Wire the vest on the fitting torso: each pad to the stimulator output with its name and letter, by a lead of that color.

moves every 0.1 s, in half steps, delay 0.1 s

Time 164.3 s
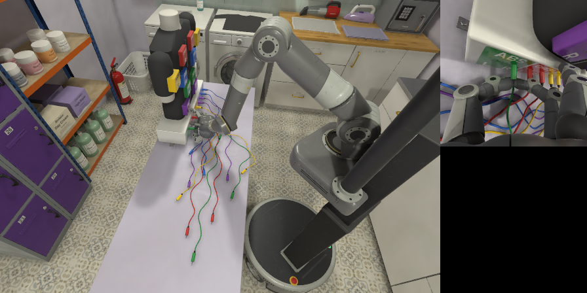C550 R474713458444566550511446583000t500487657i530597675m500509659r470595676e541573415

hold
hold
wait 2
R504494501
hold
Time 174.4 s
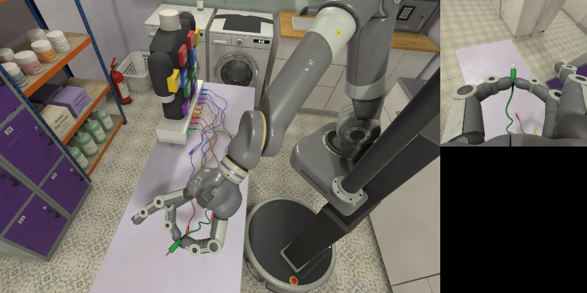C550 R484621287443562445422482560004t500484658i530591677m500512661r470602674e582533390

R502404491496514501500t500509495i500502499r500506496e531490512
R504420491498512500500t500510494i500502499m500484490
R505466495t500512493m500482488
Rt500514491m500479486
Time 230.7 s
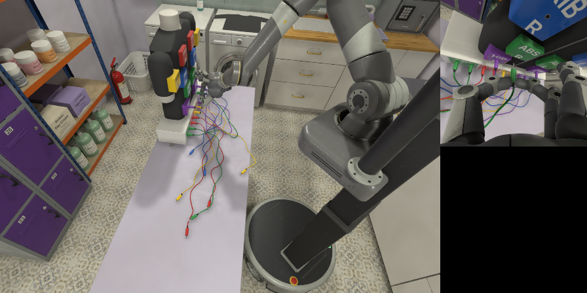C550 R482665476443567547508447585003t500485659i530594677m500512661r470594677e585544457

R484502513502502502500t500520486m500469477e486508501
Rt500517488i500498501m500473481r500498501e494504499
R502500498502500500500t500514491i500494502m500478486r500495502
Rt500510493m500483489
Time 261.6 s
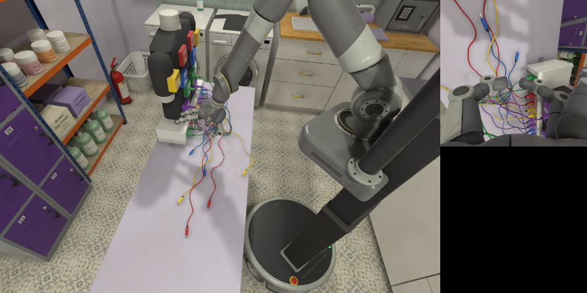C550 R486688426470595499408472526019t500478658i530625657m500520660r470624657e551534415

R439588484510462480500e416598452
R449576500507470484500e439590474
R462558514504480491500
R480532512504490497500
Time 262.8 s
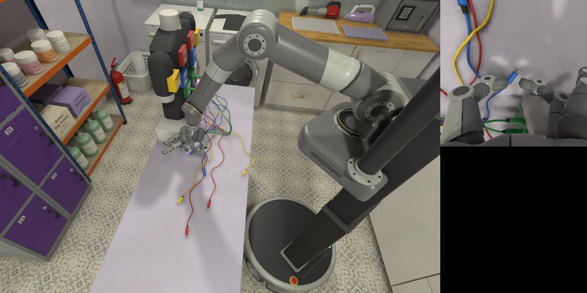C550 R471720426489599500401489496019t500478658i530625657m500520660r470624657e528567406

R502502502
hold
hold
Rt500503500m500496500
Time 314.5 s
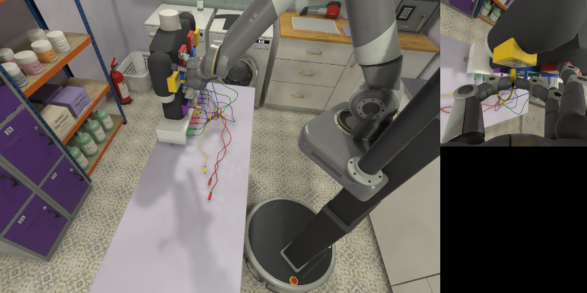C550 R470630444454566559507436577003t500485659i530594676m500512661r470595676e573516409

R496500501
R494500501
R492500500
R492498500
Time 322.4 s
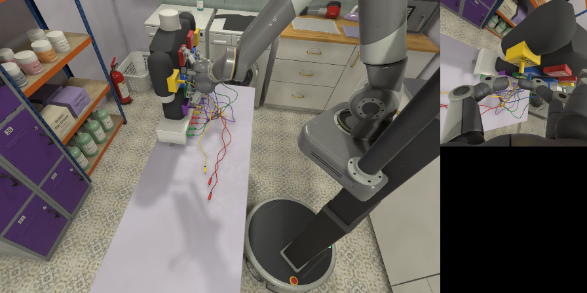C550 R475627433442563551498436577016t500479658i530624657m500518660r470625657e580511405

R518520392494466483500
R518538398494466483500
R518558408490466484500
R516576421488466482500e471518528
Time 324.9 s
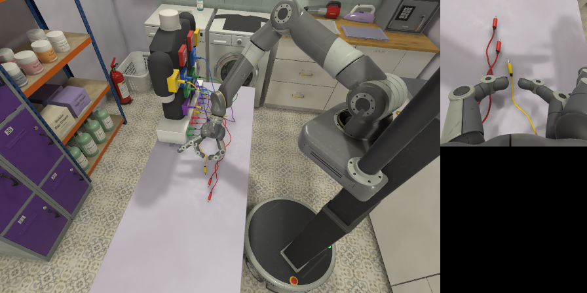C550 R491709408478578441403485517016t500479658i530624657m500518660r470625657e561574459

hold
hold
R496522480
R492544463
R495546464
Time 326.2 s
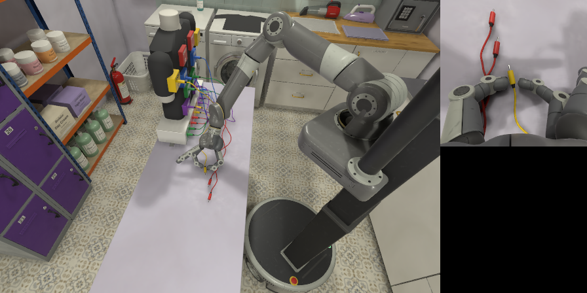C550 R489720401478578441403485517016t500479658i530624657m500518660r470625657e556583458

Rm500495500
R498502500t500504500m500495500
Rt500504500m500495500
Rt500504500m500495500
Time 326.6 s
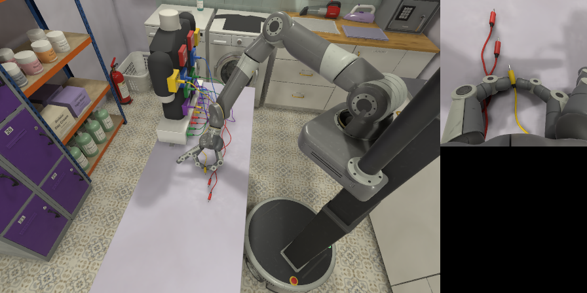C550 R490720401479578441402486517007t500483658i530624657m500513660r470625657e556583457

Rt500503498i500499501m500495497r500499501
Rt500504497i500496503m500493496r500497503
Rt500505497i500494505m500492495r500496504
Ri500494505
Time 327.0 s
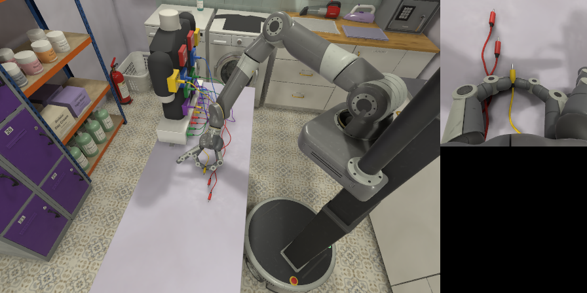C550 R489720401478578441402486517004t500484658i530623658m500511660r470624658e556583458

R500496500t500506497i500496504m500491495r500497503
R500484500i500495504m500490495
R500468500
R500454500t500507496m500489494r500498502
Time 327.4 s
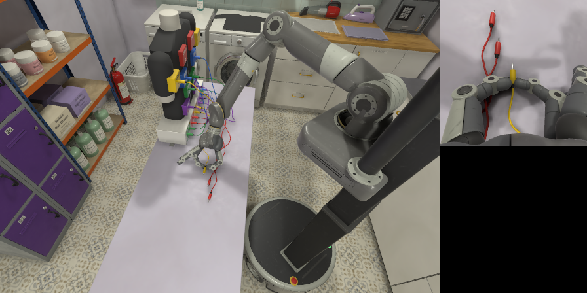C550 R489719401478578441403486517004t500484658i530618663m500511660r470620662e556582458

R500460500t500508496i500494504m500488493r500497502
R500480500i500492505m500487492r500496503
Rt500509495i500492505m500486492r500495504
Ri500492505r500492505
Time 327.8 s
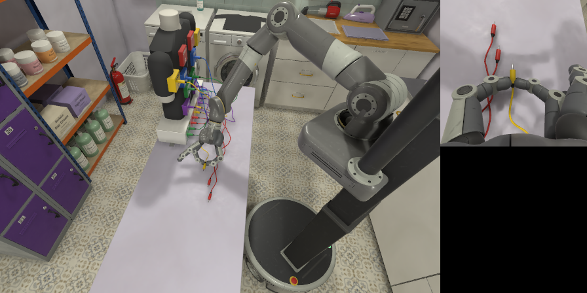C550 R489711401478578442403485517004t500484658i530611668m500511661r470615665e558576457

Rt500510494i500492505m500485491
Ri500492505
R508496500500502500500i500493503r500493504
R544474503500510500500i500496502r500492505
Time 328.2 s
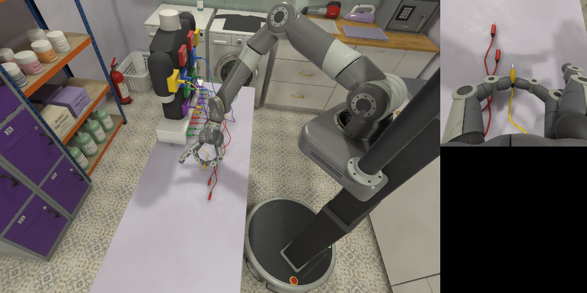C550 R489711401478578441403485517004t500484659i530601673m500511661r470607670e558576457

R585448507500520500500
R604436517500526500500i500497501r500495503
R602434530500528500500t500511493m500484490r500498501
R589432543500528500500t500513492m500481488
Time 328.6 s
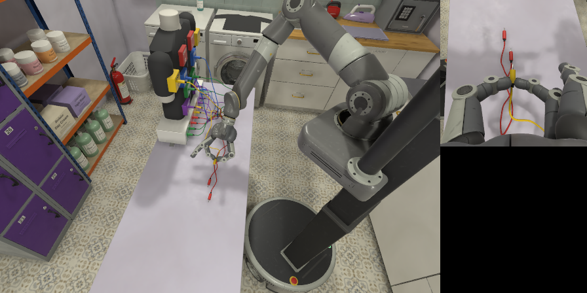C550 R502704402472578444405485527004t500484659i530598675m500511661r470600674e574565464

R580430553500528500500m500480487
R569430565500528498500t500514491i500502499m500479486
R557428576498528498500i500504499m500478486r500501499e605426476
R543430587498528500500t500515490i500505498m500477485r500502499e593428464
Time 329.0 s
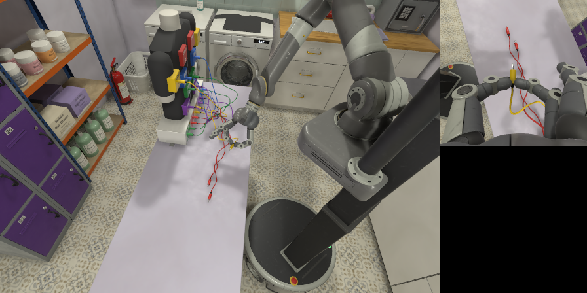C550 R522687415459579454415485550004t500484659i530594676m500511660r470599675e602550467

R530432594500528500500i500504498e577432457
R518432598500528500500t500516490m500476484r500501499
R509434600500526500500t500516489m500476483r500501499
R499438604500526500500
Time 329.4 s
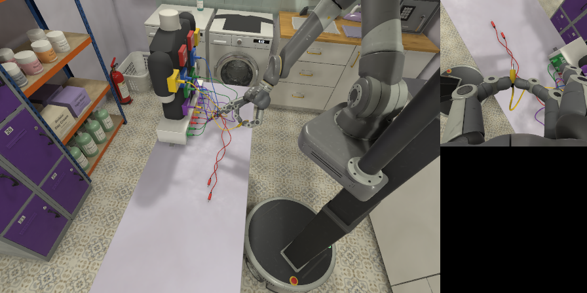C550 R530672435450579464428485567004t500484659i530599674m500511661r470601674e619535458

R491440606500528500500t500517488m500474482r500499500
R486444607500528502500
R482446608500528502500t500518488i500499501m500473481r500498501
R477450607500528500500
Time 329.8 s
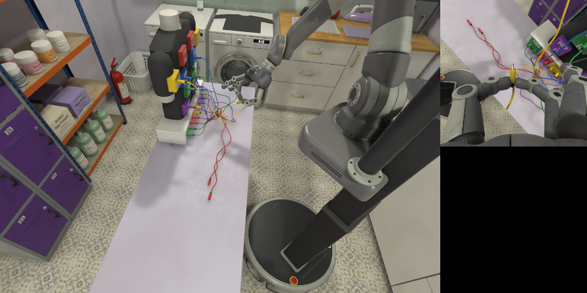C550 R529659458444579476443485581004t500484659i530600674m500511661r470600674e623526449

R471452606500528500500t500519487i500497501m500472480r500498501
R467454605502528500500
R464456603502526502500t500520486i500497501m500471478r500497501
R460458604502526502500
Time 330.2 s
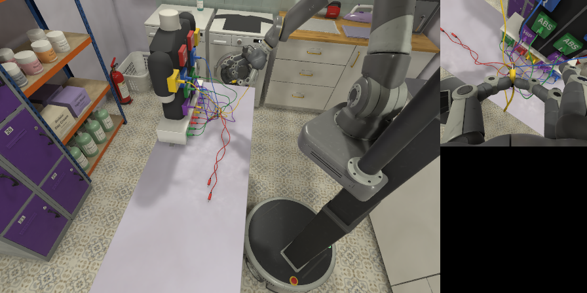C550 R523648481440579488461485591003t500484659i530597675m500511661r470598675e618523446

R458460605502528500500
R454464604502528500500i500499501r500498501
R450466602502528502500
R448468603502528502500
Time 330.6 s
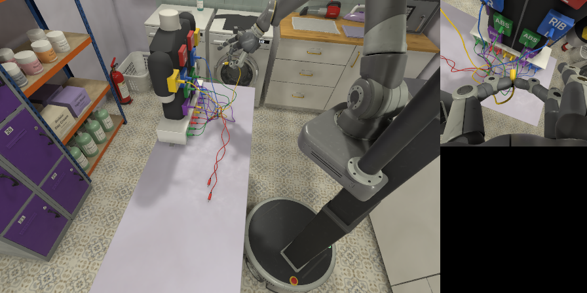C550 R514639505439579500481485597003t500484659i530596675m500511661r470596675e609525447

R446470603502526500500
R444474602504526499500
R439478599504528501500
R439482590504526501500
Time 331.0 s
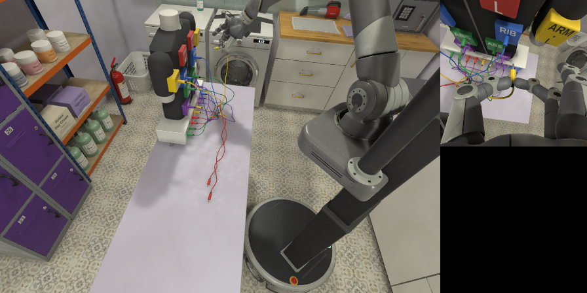C550 R502633528441580512500484599003t500484659i530595676m500511661r470595676e596531450

R443488577502522500500
R452498553502514500500
R463504530
R482502514502504502500
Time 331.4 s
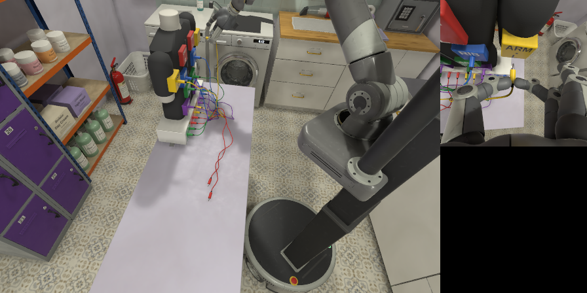C550 R490630545444580522515484598003t500484659i530595676m500511661r470595676e582541454

R497500505502502502500
hold
R500500500
hold
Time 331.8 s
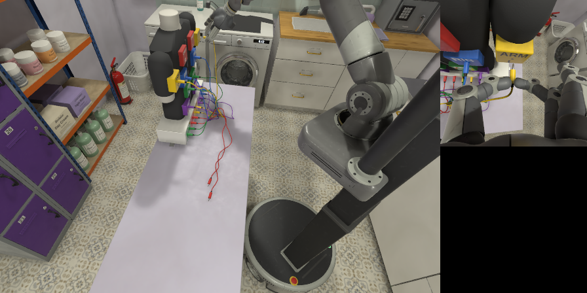C550 R487630546443579523516483597003t500484659i530595676m500511661r470595676e581543454

hold
hold
R496500499502498500500
R492502500502494502500
R492502500
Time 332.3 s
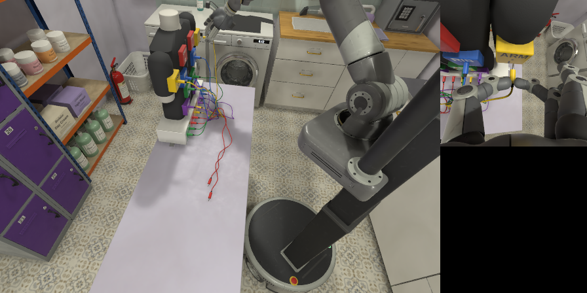C550 R487630546443579523515482597003t500484659i530595676m500511661r470595676e580543454

R494500501500498500500
R494498501
R492500502
R492500502
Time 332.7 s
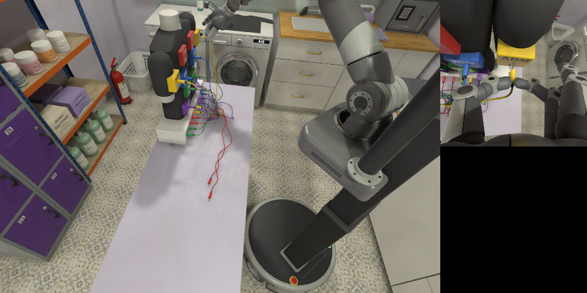C550 R485630546442579523514482597003t500484659i530595676m500511661r470595676e580544455

hold
R498498500
hold
R498500500
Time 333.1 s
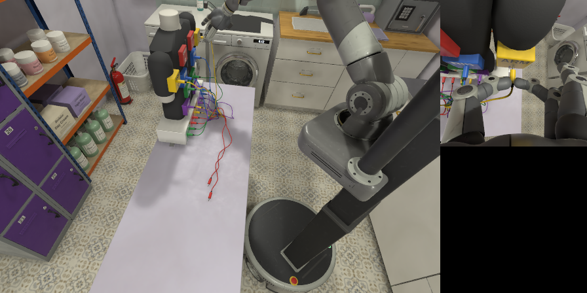C550 R484631547442579523514482597003t500484659i530595676m500511661r470595676e579545455

hold
hold
hold
R500498500498498500500
R498498500
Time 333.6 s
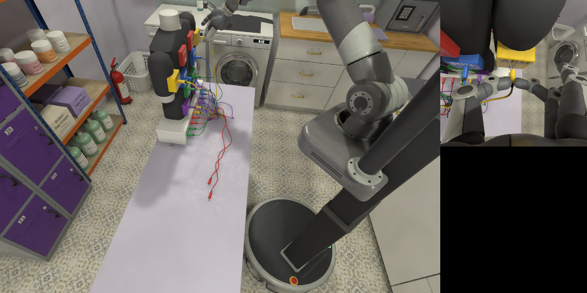C550 R484631547442579523514482597003t500484659i530595676m500511661r470595676e579545455

hold
hold
hold
R496500501
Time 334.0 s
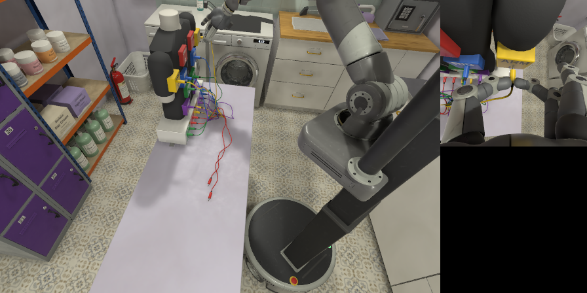C550 R484630547442579521513483598003t500484659i530595676m500511661r470595676e579545456

R494500501
R492498502
R492498502t500520484i500499500m500471479
R494498501
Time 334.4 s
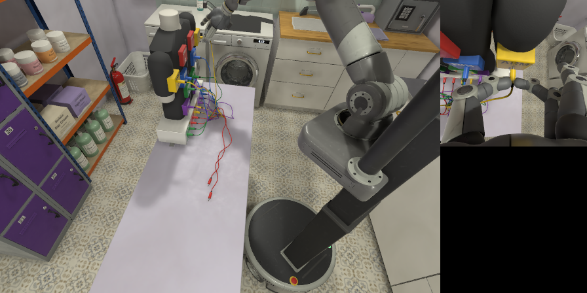C550 R483630547442579521513483598003t500484659i530595676m500511661r470595676e578546456

R494498501
hold
R494500499
hold
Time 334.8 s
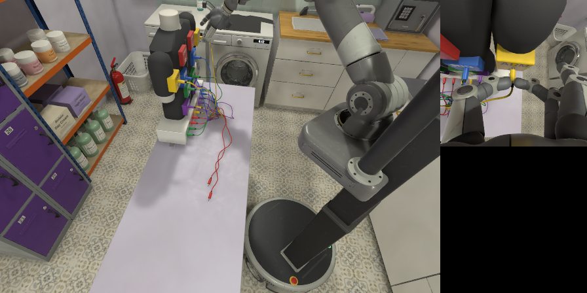C550 R483630547442579521513483598003t500484659i530594676m500511661r470595676e578547456

R498498500
R500498500
hold
hold
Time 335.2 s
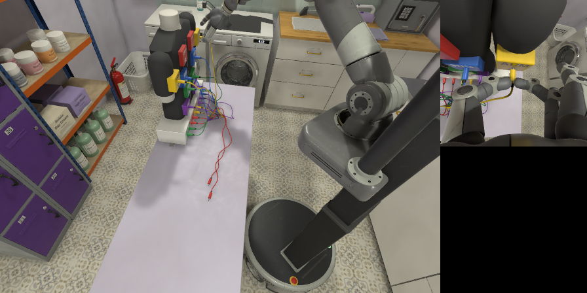C550 R483631547442579521513483598003t500484659i530594676m500511661r470595676e578546456

Rt500511493m500484491
Rt500501500m500499500
Rt500498500m500501500
Rt500497500m500503500
Rt500496500m500505500
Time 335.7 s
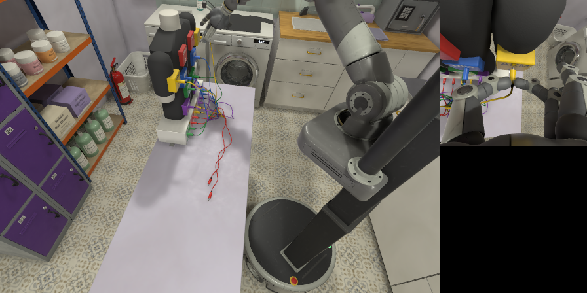C550 R482630547442579521513483598004t500483659i530594676m500511661r470595676e578546456

Rt500495499i500509496m500507500r500509496
Rt500498499i500519490m500505499r500519490
Rt500500499i500520489r500520489
Ri500518488m500500499r500516489
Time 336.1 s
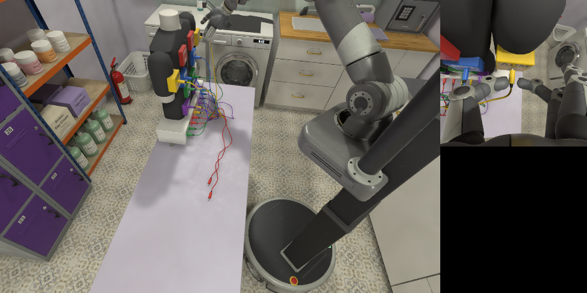C550 R482630547442579521513483598014t500479659i530606671m500517660r470606671e578546456

Ri500513490r500512491
R502504500i500510492r500510492
R506508501500500502500t500501500
R508512500i500503497r500503497
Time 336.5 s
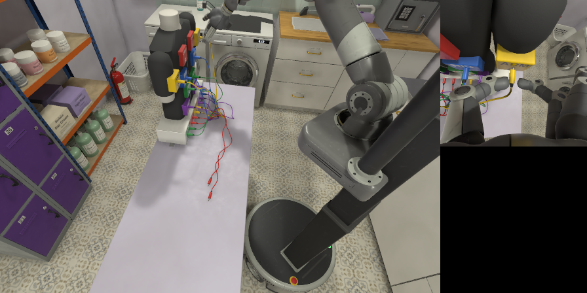C550 R483631547442579521513483598013t500480658i530623659m500517660r470622659e578546456

R511512502500500502500
R506510501r500501499
Ri500504496r500504496
R500500500i500505496
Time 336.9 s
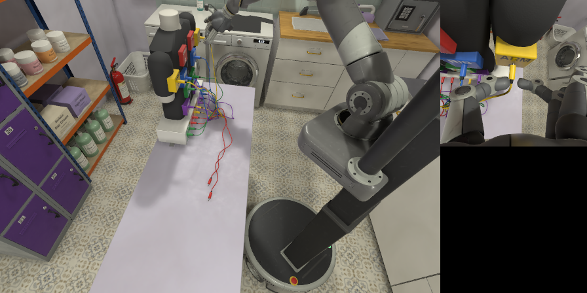C550 R484633547441578521513483598013t500481658i530620661m500517660r470621660e580546457

Rr500504496
Ri500504496
Rt500505500i500501499m500495500r500502498
hold
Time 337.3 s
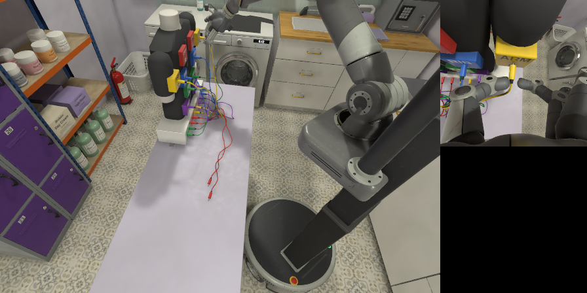C550 R484633547441578522513483598013t500481658i530624657m500517660r470622659e580546457

Rt500500499m500495500
Rt500498499m500495500r500503497
Rm500495500
Rt500499500m500495500
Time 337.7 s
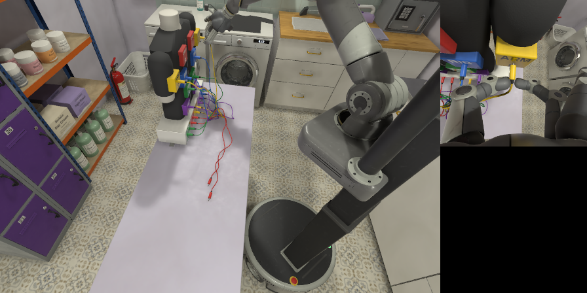C550 R484633547441578522513483598006t500482658i530625657m500511660r470621660e580546457

Rm500495500
Rt500503499m500496498
Rt500508496i500495504m500490493r500500499
Rt500511495i500493506m500486491r500496504
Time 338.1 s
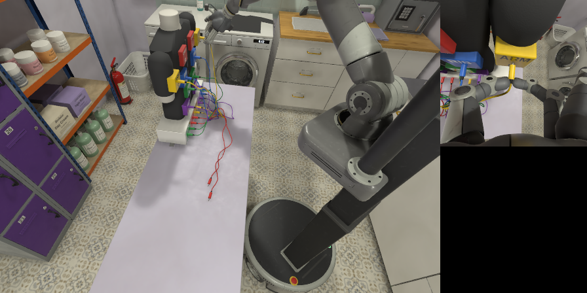C550 R484633547441578522513483598003t500481658i530625657m500508661r470620661e580546457

Rt500511495i500493506m500486491r500493506
R498498498i500492506m500485491r500493505
R492498500t500511495i500492506m500484490r500493505
R485498499t500512493i500492506m500482488r500494504
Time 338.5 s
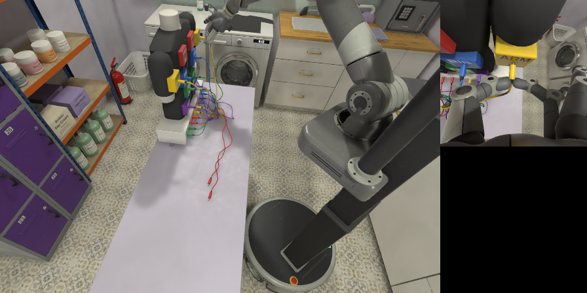C550 R484633547441578522513483598002t500483658i530616664m500508660r470613667e580546457

R479498496t500514492i500492505m500479486r500494504
R473498496t500515491i500492505m500477484r500495503
R470498494t500517490i500492505m500474482r500496503
R466498493500498502500t500519489i500492504m500472479r500497502
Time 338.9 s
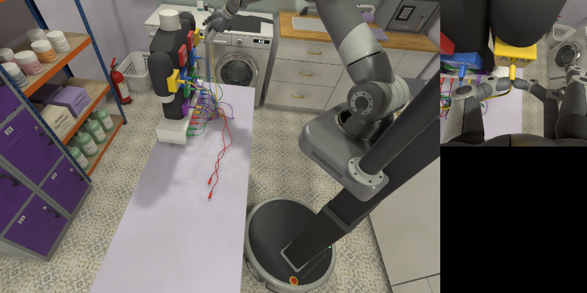C550 R484633547441578522513483598001t500483657i530606671m500508660r470606671e579547457

R472500492t500519489m500471478
R472500492i500496502r500502499
R478498494t500518489i500495502r500502499
R494498499
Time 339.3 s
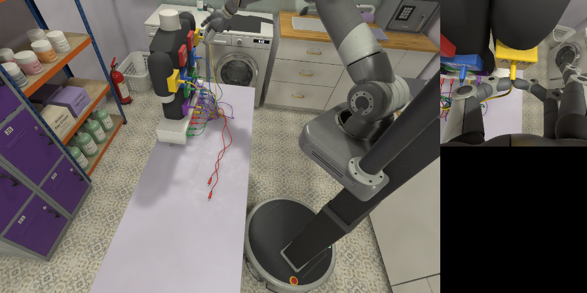C550 R483633547441578522513483598000t500485657i530599674m500508660r470605672e578548457

R502498500r500502499
R500498500
R500496500
R500496500
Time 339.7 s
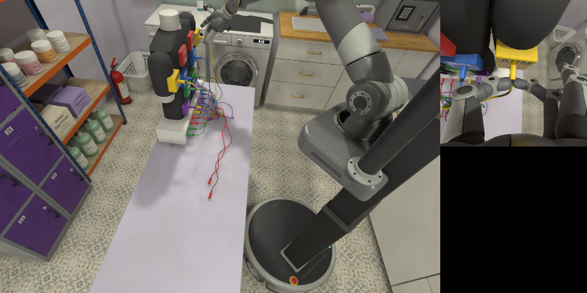C550 R483633547441578521512483598000t500485657i530595676m500508660r470607671e579547457

Rt500517490i500499501m500472480r500501499
Rt500515491i500502499m500475482r500503498
Rt500508495i500513493m500488491r500505496
Rt500499499i500521487m500503498r500513490
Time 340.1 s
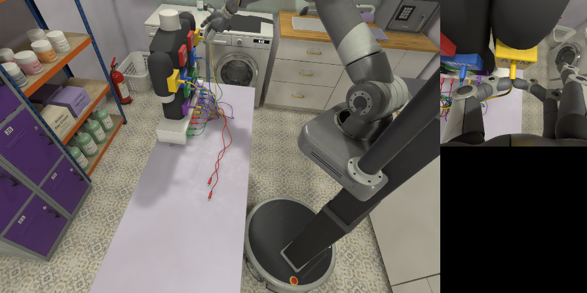C550 R483633547441578521512483598000t500485658i530596676m500508660r470606672e579547457

Rt500496500i500522486m500509499r500518485
R500498498i500516489m500510500r500519485
Rt500496501i500510493m500509501
R500502500t500498501i500507494m500504501
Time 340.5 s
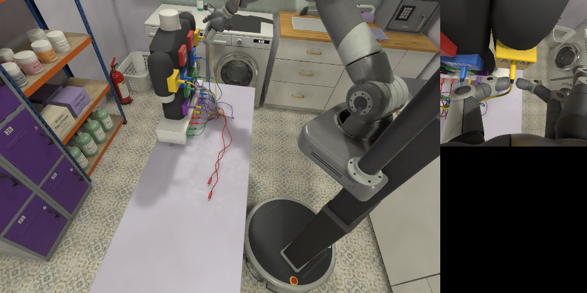C550 R483633547441578521513483598009t500482657i530618662m500514659r470617664e580547457

Rm500500501r500503497
R507496496t500501500i500502498m500499500
R519486492500498500500t500501500
R537476482500494500500r500503497
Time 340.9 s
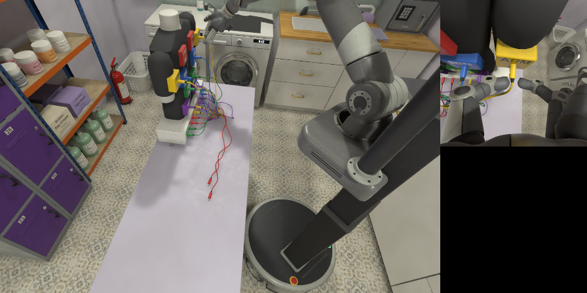C550 R484632547441578521512483598014t500480658i530624657m500518661r470622659e580546457

R559472469500486500500
R574472452500480500500
R582480434498476500500
R581494420498474498500
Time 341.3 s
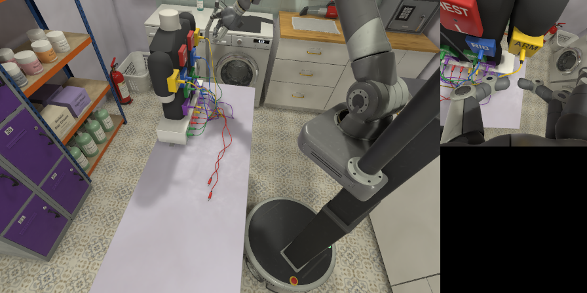C550 R497627538438577515502482598013t500481658i530625657m500518660r470622659e591537454

R576504413498474498500
R569514408498474498500
R564522405498474498500
R560528404496474499500
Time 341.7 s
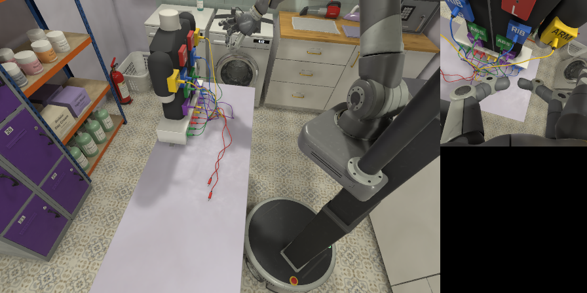C550 R514628519437578504483482597013t500481658i530625657m500518660r470622659e606526448

R553532403496474499500
R547538400498474498500
R542542399498474498500
R538544398498474498500
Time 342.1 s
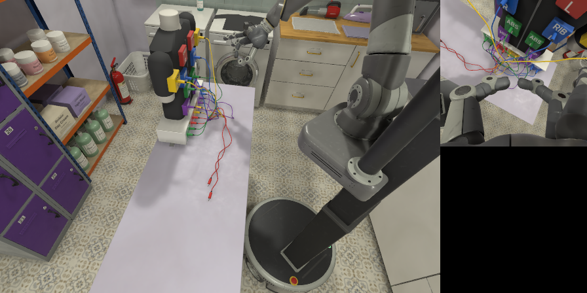C550 R525635497438578492466483592013t500481658i530625657m500518660r470622659e616521443

R534548399496474499500
R528552400496474499500
R524554401498474500500
R520556400498474500500
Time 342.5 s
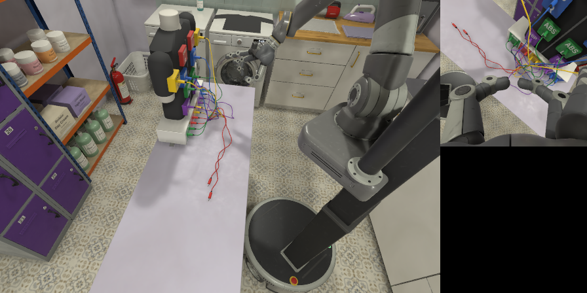C550 R532646475441578479449484584013t500481658i530625657m500518660r470622659e621520442

R516556399498476498500
R510558402500476498500
R504560403500476498500
R500562404500476498500
